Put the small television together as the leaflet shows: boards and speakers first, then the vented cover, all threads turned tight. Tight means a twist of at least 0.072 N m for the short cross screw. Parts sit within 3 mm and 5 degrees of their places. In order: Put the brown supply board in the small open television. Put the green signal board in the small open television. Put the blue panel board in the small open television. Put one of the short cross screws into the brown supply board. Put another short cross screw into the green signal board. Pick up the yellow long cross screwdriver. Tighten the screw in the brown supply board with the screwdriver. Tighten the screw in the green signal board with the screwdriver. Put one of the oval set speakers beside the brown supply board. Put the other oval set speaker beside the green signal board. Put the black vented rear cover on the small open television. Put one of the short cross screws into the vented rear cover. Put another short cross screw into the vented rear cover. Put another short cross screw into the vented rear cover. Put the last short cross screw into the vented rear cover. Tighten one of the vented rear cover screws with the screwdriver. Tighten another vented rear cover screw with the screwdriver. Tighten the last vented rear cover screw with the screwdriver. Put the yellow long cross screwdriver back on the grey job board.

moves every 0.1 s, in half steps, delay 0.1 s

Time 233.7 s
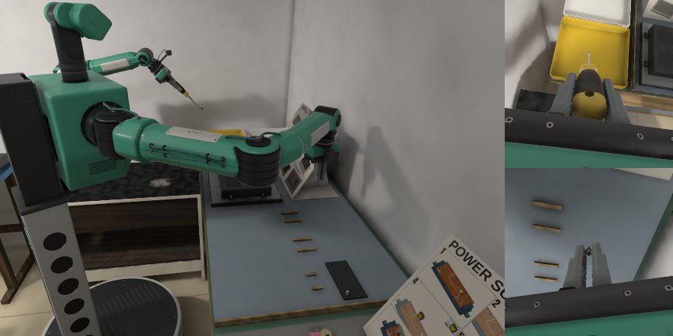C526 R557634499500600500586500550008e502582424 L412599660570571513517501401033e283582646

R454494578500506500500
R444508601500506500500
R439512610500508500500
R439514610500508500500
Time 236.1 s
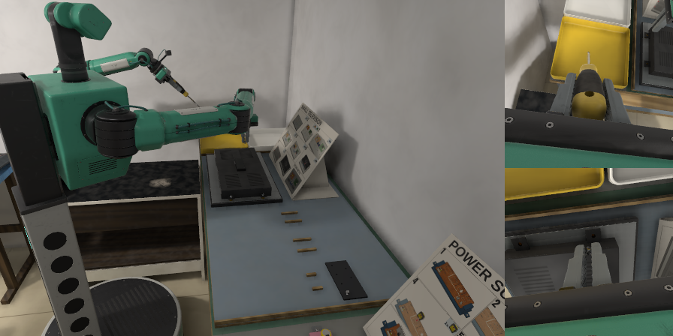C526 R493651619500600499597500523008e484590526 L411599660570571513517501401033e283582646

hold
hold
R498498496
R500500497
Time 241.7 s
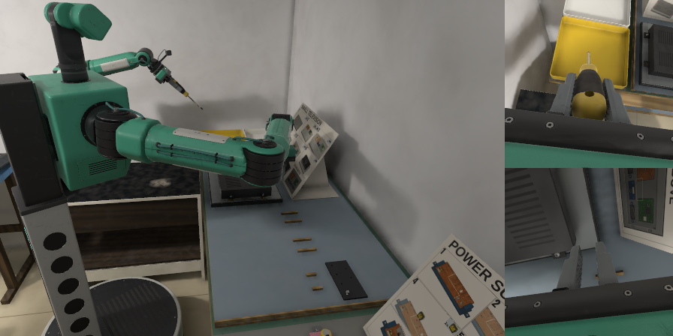C526 R527650519500600500599500514021e504587429 L411599660570571513517501401033e283582646

R541498374
R541498374
R540500373
R540500373500498500500
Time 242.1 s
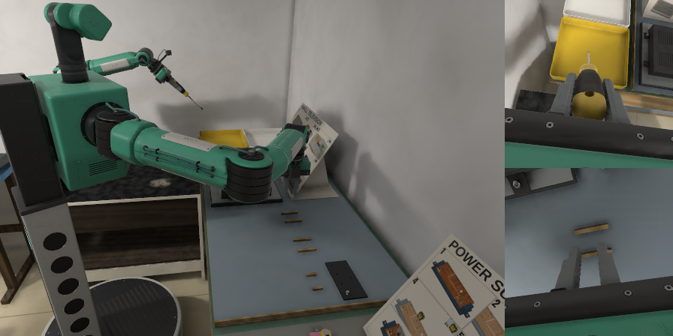C526 R534649496499600500599501514021e497586414 L412599660570571513517501401033e283582646

R540500373
R541498374
R540498373
R538498374499498499500
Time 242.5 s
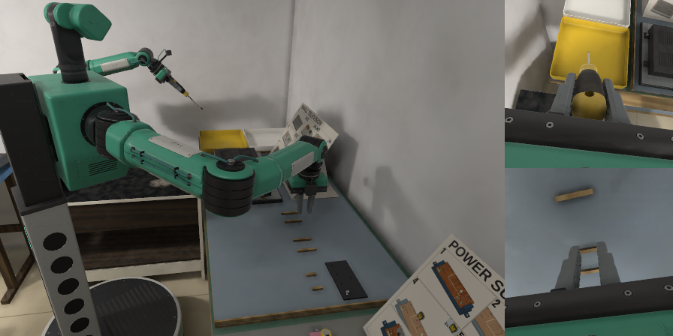C526 R543650469499600500599501515021e487585398 L412599660570571513517501401033e283582646

R538498374
R541498374
R541498374
R538498374
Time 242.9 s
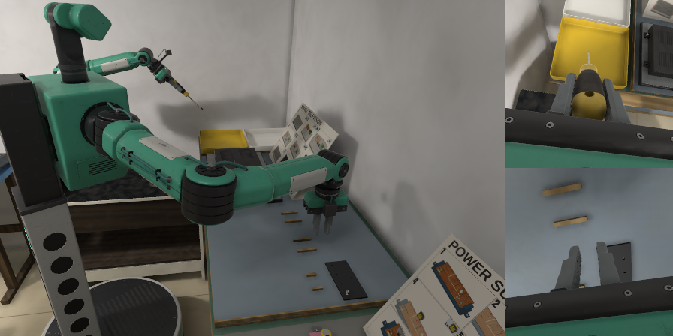C526 R552650443500600500599500516021e478583389 L412599660570571513517501401033e283582646

R537498376
R538500374497498500500
R536504383
R527528413
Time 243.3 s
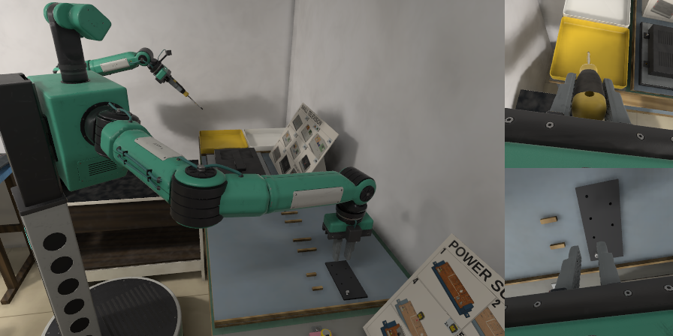C526 R560650417499600500598501517021e474582385 L412599660570571513517501401033e283582646

R515552449
R506554479
R500540494
R497520500
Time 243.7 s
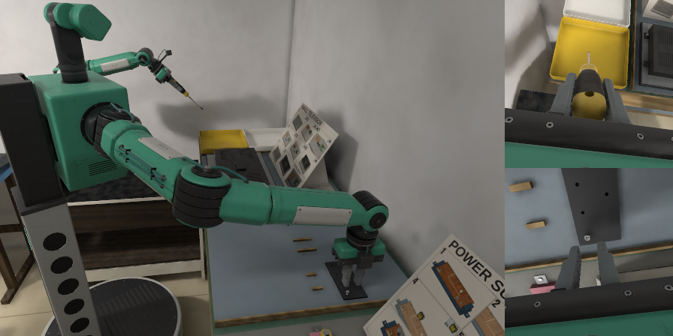C526 R563659407499600499598501517021e475583386 L412599660570571513517501401033e283582646

R496506502
hold
hold
R496512502501498499500
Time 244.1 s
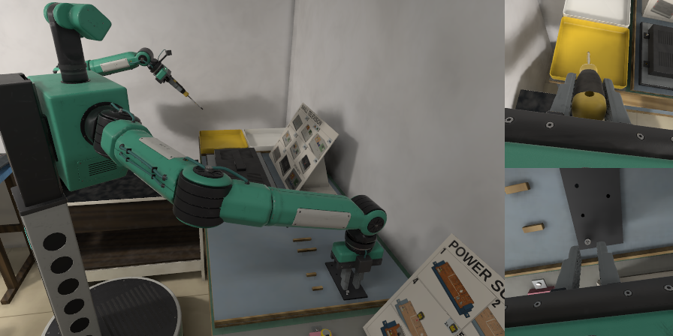C526 R563661407499600499599501517021e476583387 L412599660570571513517501401033e283582646

R494526503
R496530502
R497524500
R499512501
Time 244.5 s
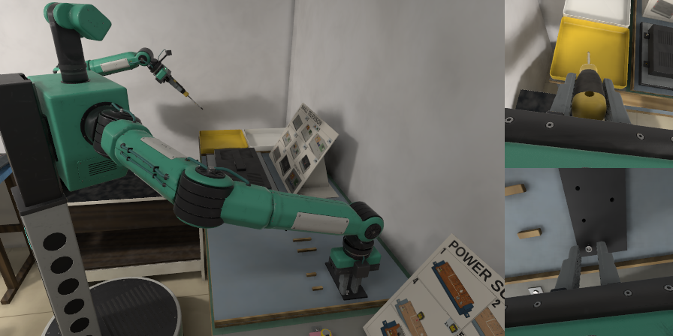C526 R563666408500600500598500518021e476583387 L412599660570571513517501401033e283582646

hold
R497498500
R497498500501500499479
hold
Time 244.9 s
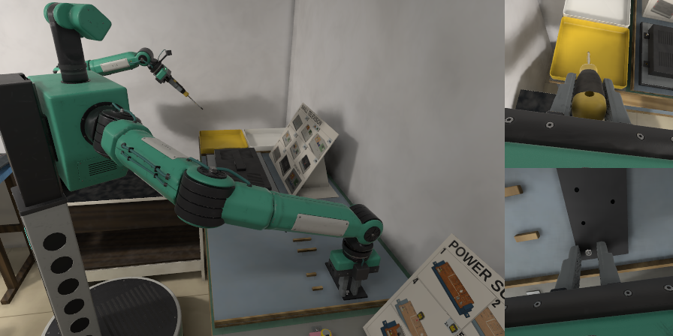C526 R563668408500600500598500518021e477584387 L412599660570571513517501401033e283582646

hold
hold
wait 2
R499472499
R497444500
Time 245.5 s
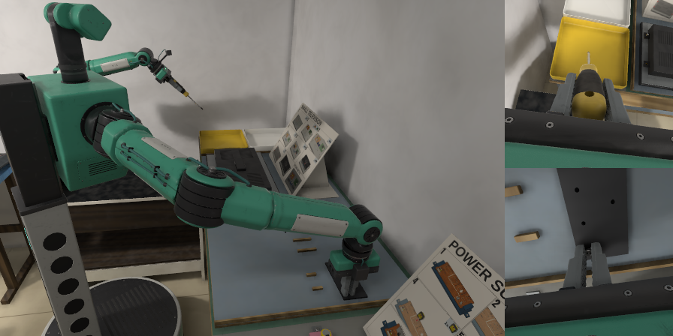C526 R563667408500600500598500518008e476584387 L412599660570571513517501401033e283582646

R495412506
R488396519
R472412553
R455442586
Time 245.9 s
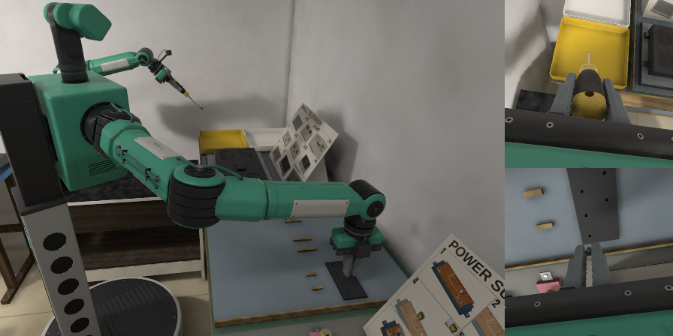C526 R561650411501600500598499518008e473581384 L412599660570571513517501401033e283582646

R444472612
R442488618
R440498622
R439500621501498501500
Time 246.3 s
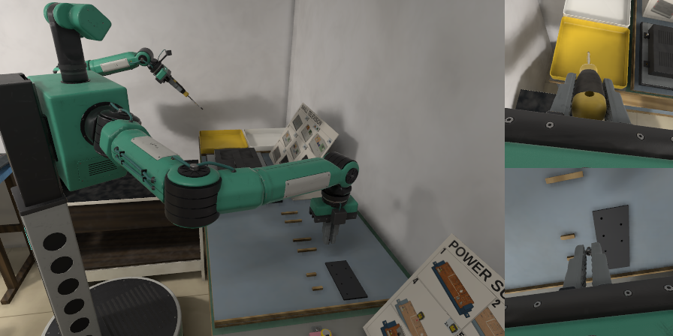C526 R551644433501600500598499518008e472580383 L412599660570571513517501401033e283582646

R439500621
R440498619
R440498619
R440500619
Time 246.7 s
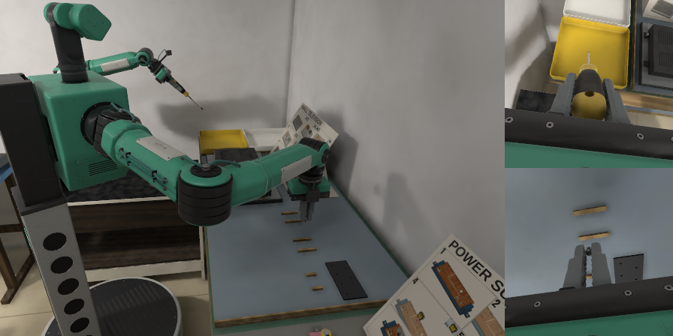C526 R538645458501600500598499519008e477582387 L412599660570571513517501401033e283582646

R440498619501498501500e551514553
R440498619e553512561
R442496621
R440500619
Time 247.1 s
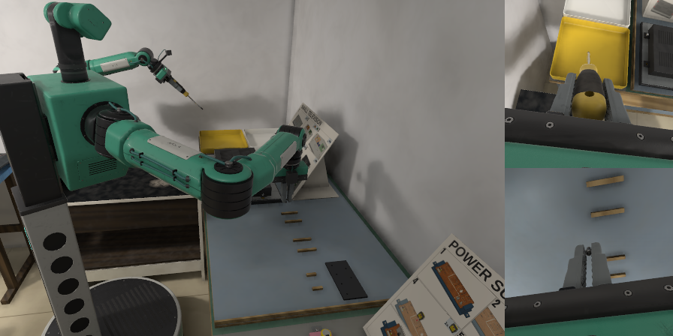C526 R527645484500600500598500520008e486585398 L412599660570571513517501401033e283582646

R440498619
R440500617
R440498617500498500500e550514604
R442498618
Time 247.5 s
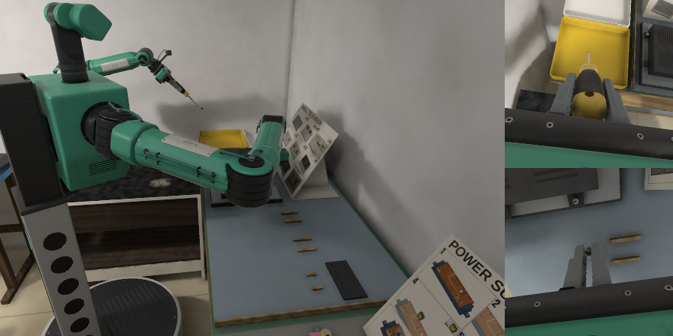C526 R515645509500600500598500520008e497590415 L412599660570571513517501401033e283582646

R442498618
R440498617501500501500
R440498617
R442498618e518508627
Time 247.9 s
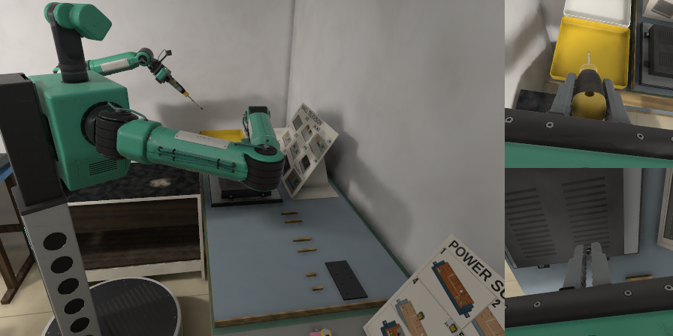C526 R503645534500600499598500520008e506593438 L412599660570571513517501401033e283582646

R442498618501498499500
R442496618
R442498615
R442498615501498501500
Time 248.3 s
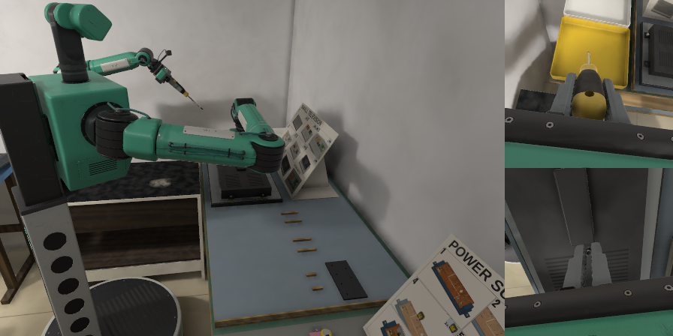C526 R491645559500600499598500521008e508594465 L411599660570571513517501401033e283582646

R442498615
R443498616
R442498618
R443498616
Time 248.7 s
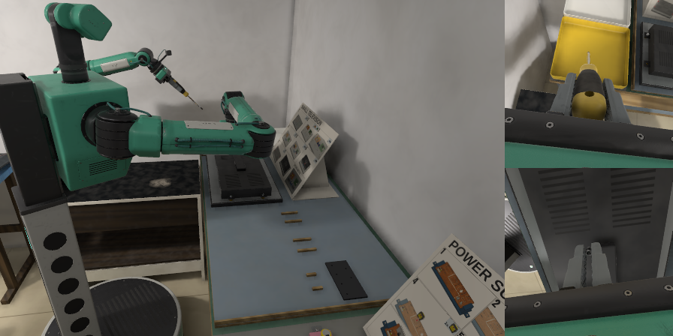C526 R479645584500600499598501522008e503595491 L411599660570571513517501401033e283582646

R443498614
R446500608
R456516588
R471534560
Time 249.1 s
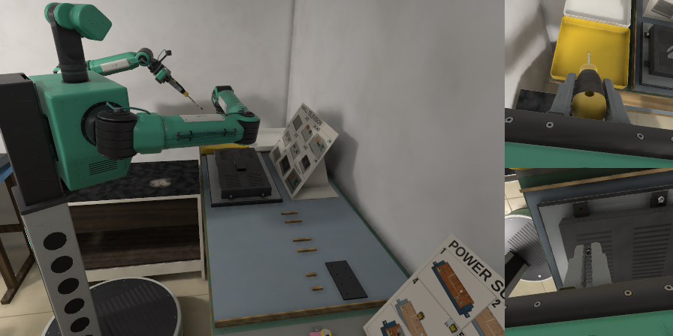C526 R467645608500600499598501522008e492595516 L411599660570571513517501401033e283582646

R487542529
R499536507
R503522497
R501508496500498500500
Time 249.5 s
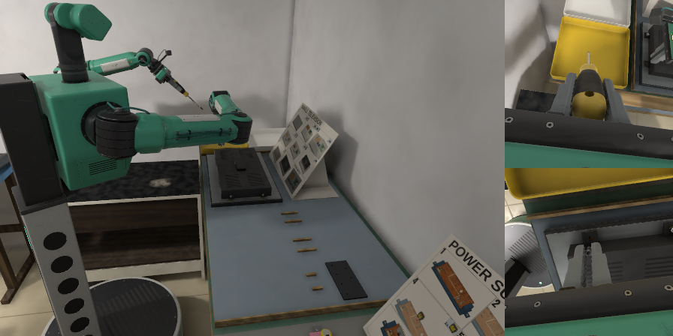C526 R465653614500600500598500522008e485598523 L411599660570571513517501401033e283582646

hold
hold
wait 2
R501496496
hold
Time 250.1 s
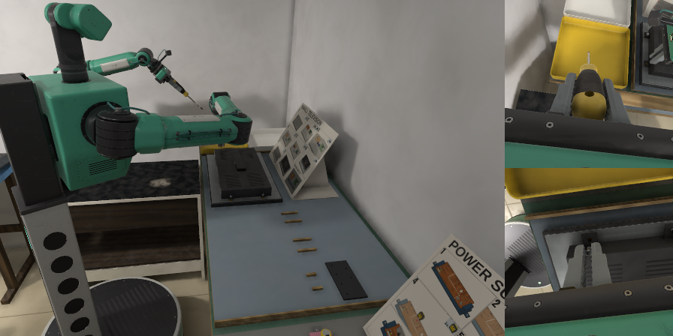C526 R465654614500600499597500523008e485598523 L411599660570571513517501401033e283582646

R501498496
hold
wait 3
R500504497
R500512500
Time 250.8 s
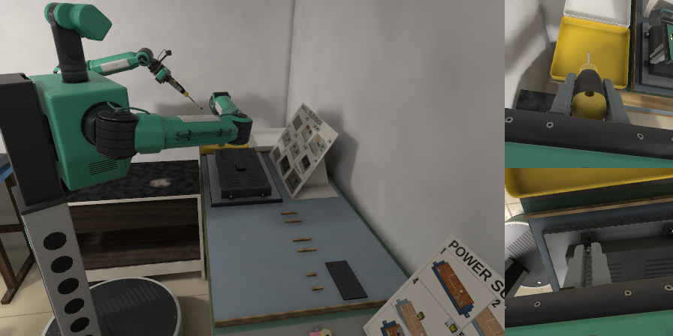C526 R465654614500600499597500523008e485598523 L411599660570571513517501401033e283582646

R499522499
R500526497
R500524497
R500516497
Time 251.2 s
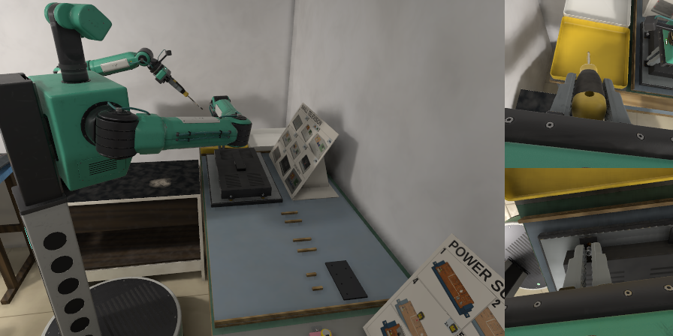C526 R465659614500600499597500523008e485600523 L411599660570571513517501401033e283582646

R501508499
R501506499
R499504499
R497504497
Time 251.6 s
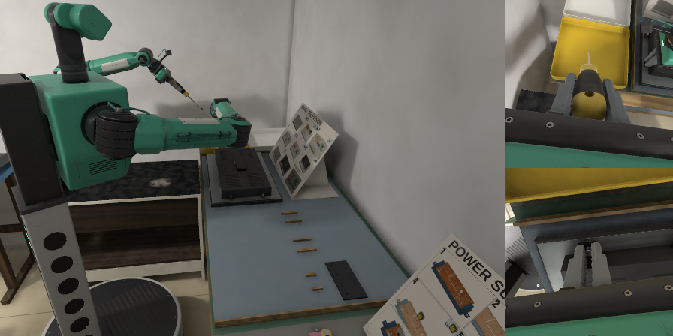C526 R465661614500600499597500523008e484602523 L411599660570571513517501401033e283582646

R496504496
R497506494
R500504492
R501504493
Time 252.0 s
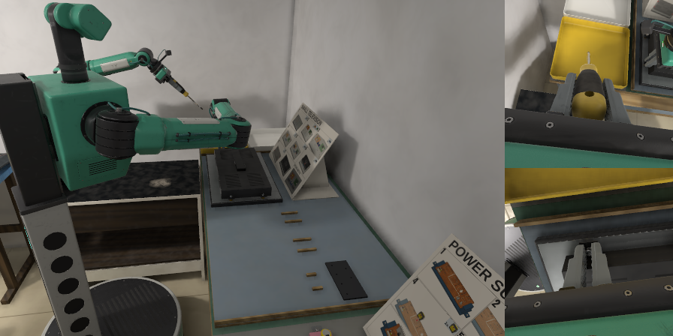C526 R465661614500600500597500523008e484602523 L411599660570571513517501401033e283582646

R504504496
R503500500500502500500
R501500501500506500500
R500502500501508499500
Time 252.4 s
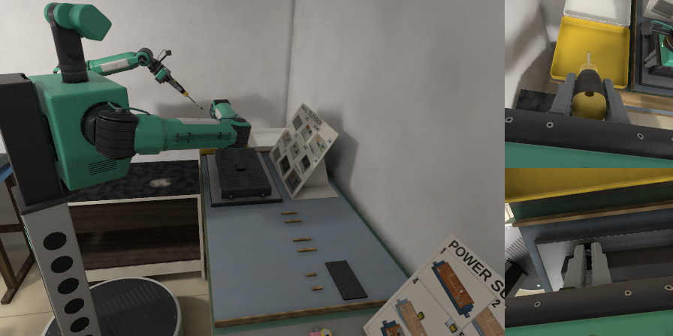C526 R465662614499600499598501522008e485602523 L411599660570571513517501401033e283582646

R497502500501510499500
R497504497500508500500
R498502496501508501500
R498502496501508501500
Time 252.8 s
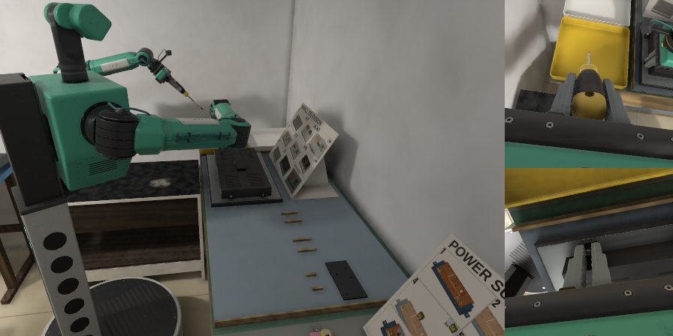C526 R465662614500600499599500516008e484602524 L411599660570571513517501401033e283582646

R500502497500510500500
R501502499500508500500
hold
hold
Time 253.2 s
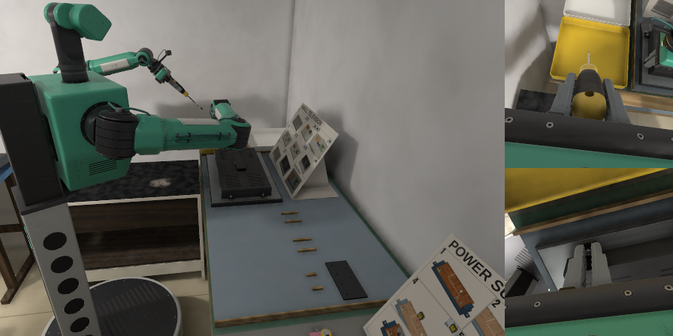C526 R465662614500600500599500510008e484603523 L411599660570571513517501401033e283582646

hold
R500498497
hold
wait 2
R500498497500500500510 L501476493499498501500
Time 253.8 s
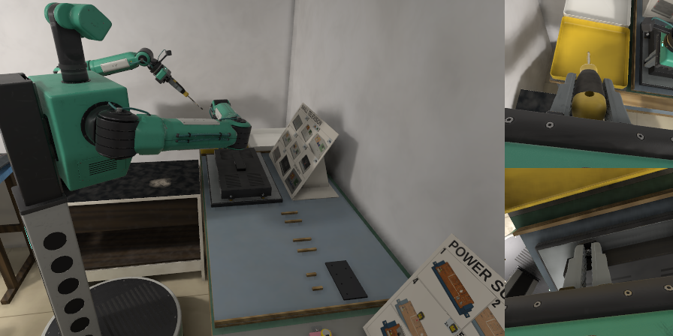C526 R465662614500600500599500510008e485603523 L411599660570571513517501401033e283582646

R500496497 L508460488493494502500
R500482497 L534474469478476509500
R500466497 L559502449460456517500
R503450497 L577518435450442521500
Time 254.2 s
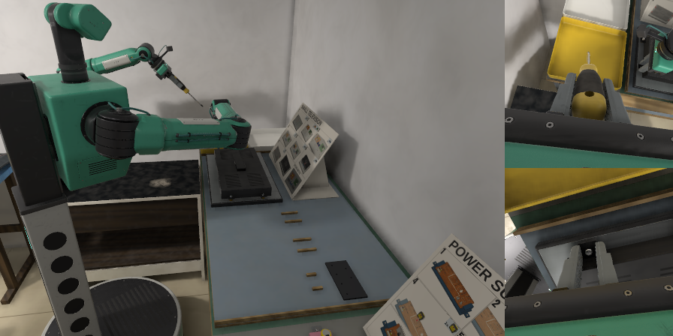C526 R465661614500600499599500510018e485602523 L414595658567573512524494403033e289581649

R507444490503502500500 L580524429448434523500
R524450460510506498500 L580526427453430524500e644480525
R547462426518510498500 L580524427457428525500
R566476400524512498500 L581522425461426524500
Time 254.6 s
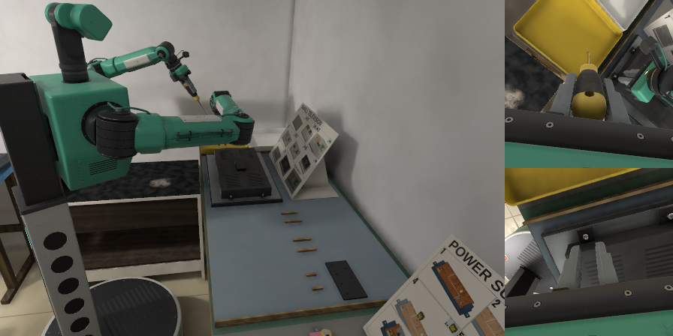C526 R467651611500600502600499509018e489597519 L430600645548587510566471431033e317579656

R571484392527514498500 L581524425465424525500
R573488390528516496500 L577524430470422526500
R570488393528516496500 L574522430473422526500
R570490390527514498500 L574522430478420526500
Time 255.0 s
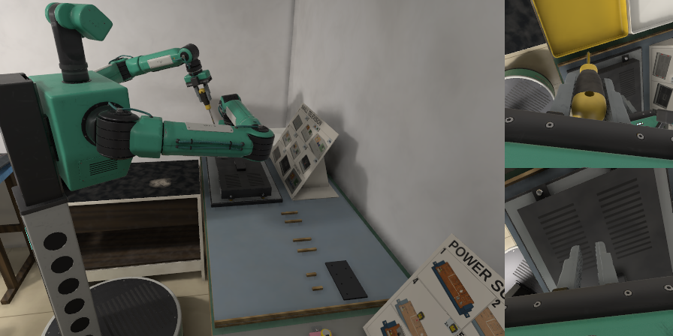C526 R481647590504598521600496498018e503599489 L447605630526596506595475483033e347575655

R571488392527514498500 L571522433484424526500e630488452
R573488390527514498500 L560526444489436523500e607492453
R571486392527514498500 L545528457492452517500
R570486393528516496500 L522532477495472509500
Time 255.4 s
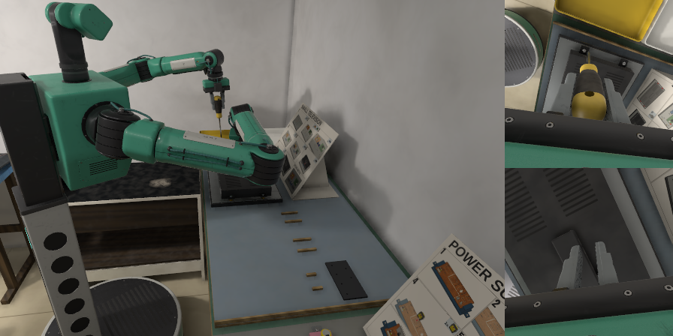C526 R496645568509591540599496487018e507601455 L462610617505600502593495537033e373573646

R569484394528516496500 L504528493
R569486394525514496500 L496518502
R569486397525514496500e447468366 L494506503500500500500
R562488407524514498500
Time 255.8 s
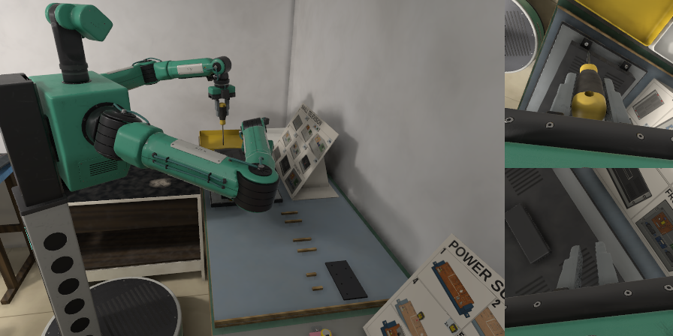C526 R511642545517582555597497475018e500599422 L465616614501600500588499548033e378576643

R551490422521512498500
R536492444516508498500
R524492462508504497500
R511494483504502498500
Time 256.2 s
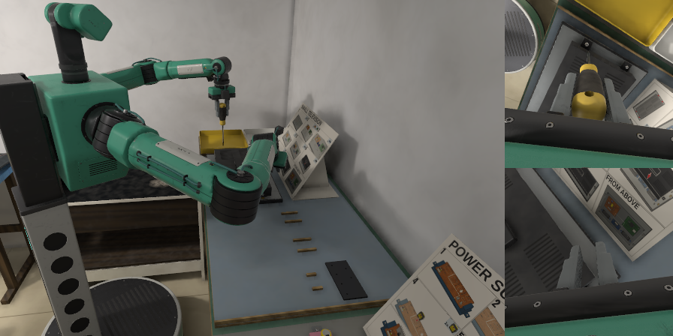C526 R523640528523572566594500467018e489592402 L465617614500600500588500548033e378576643

hold
R497498500
hold
hold
hold
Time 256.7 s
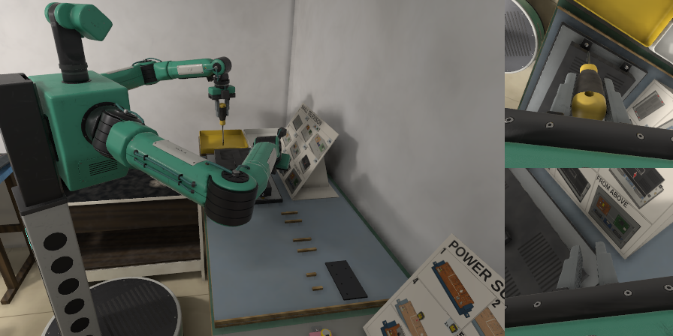C526 R525640526524571567594500466018e488591400 L465617614500600500588500548033e378576643

R494498503
R493498504 L496496502
hold
hold
hold
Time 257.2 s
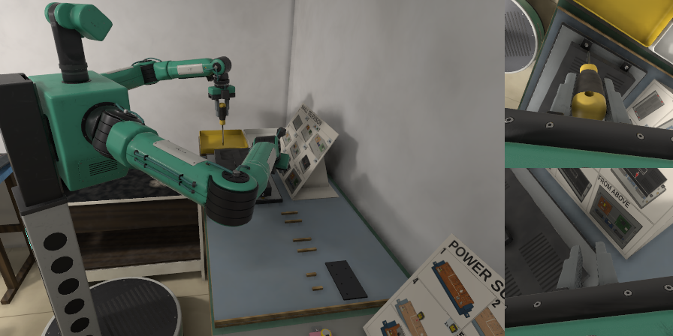C526 R524640527524571567594500466018e488592400 L465616614500600500588500548033e378575643

L489522503
L480544506
L483544506
L492526503
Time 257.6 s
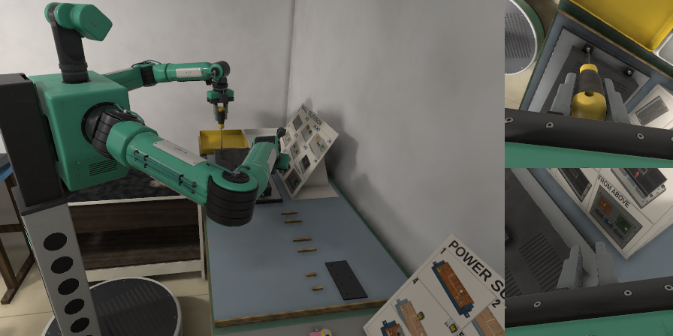C526 R524640526524571567594500466018e488592400 L463622615500600500588500548033e376578645

L497512500
hold
L497502500
hold
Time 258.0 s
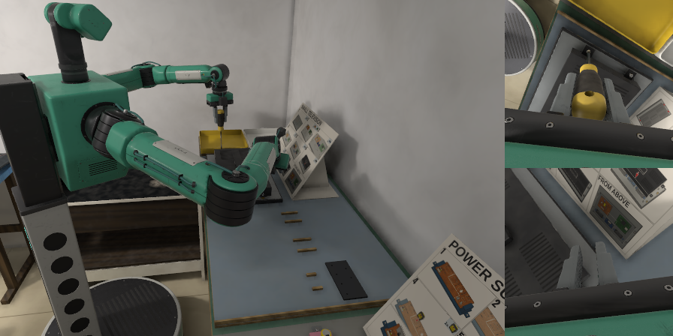C526 R524640526524570567594500466018e488591400 L463624615501600500588499548033e375580645

L497502500500504500500
L497502500500532500500
L499502501500566500500
L500502500500596500500
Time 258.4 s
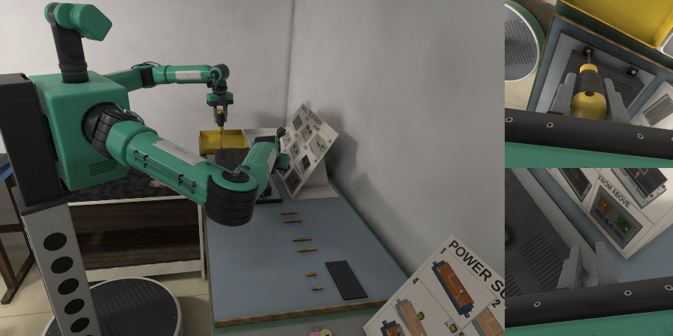C526 R524640527524571567594500466018e488592400 L463624615501600500594499535033e375580645

L500504500500614500500
L499502499500624500500
L499502499500626500500
L499502499500626500500
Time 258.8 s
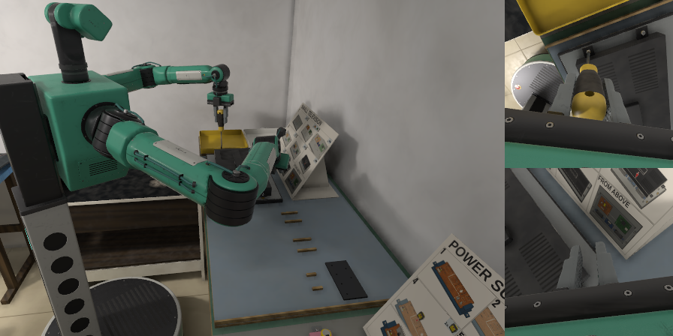C526 R524640527524571567594500466018e488592400 L464625615501600500589499455033e376580645

L497502497500624500500
L497502497500624500500
L497502497501624501500
L497502497501624501500
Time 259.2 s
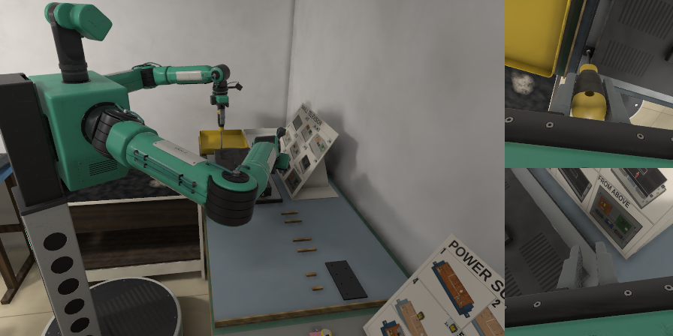C526 R524640526524571567594500466018e488592400 L464625615501600500520499402033e376581645

L496502499500624503500
L493502499500624503500
L493502499501624501500
L493502499501624501500
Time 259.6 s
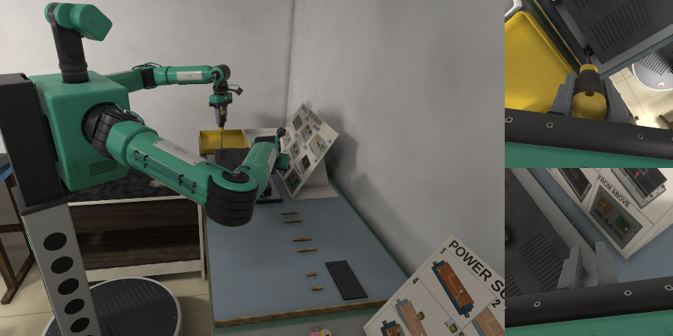C526 R524640526524571567594500466018e488592400 L464625614500600499437500423033e376581644

L494502500501624501500
L493502502501624501500
L493502502501624501500
L493502502501626501500
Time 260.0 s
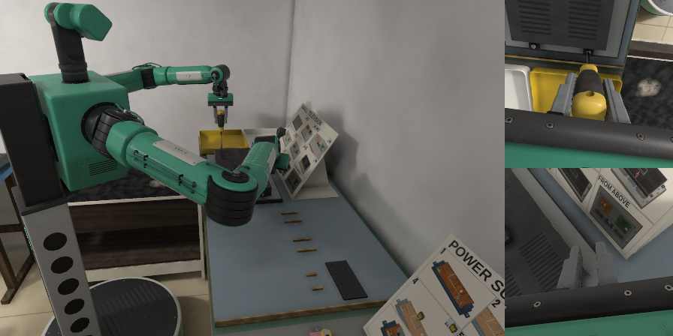C526 R524640526524571567594500466018e488592400 L463625614500600499400500501033e376581644

L493502502501626501500
L493502504501624501500
L493500504501616501500
L494494503501574501500
